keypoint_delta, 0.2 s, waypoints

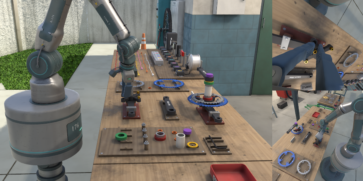R -49 438 1275, -7 95 32, -20 -32 92, 11. Base. Camera 513, 0 32 95, 100 0 0

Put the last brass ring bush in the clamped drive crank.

R495500498500499506502502497 B500500500
